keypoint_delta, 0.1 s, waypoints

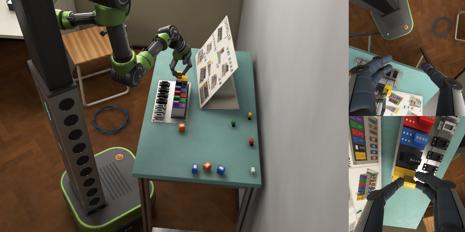R 41 1190 1409, -2 100 -6, -97 -4 -25, 20, tips 0 -13 147, 12 25 146, -12 22 147. L -250 1104 1470, 6 100 -5, -16 5 99, 61, tips 0 39 146, 12 -39 147, -12 -39 147. Base. Camera 1303, 0 73 68, 100 -1 0

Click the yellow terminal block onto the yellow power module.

R500500500485498495514499504t500514494i500500500m500478492 L500500500500499495498500504t500500500i500500500m500500500 B500500501
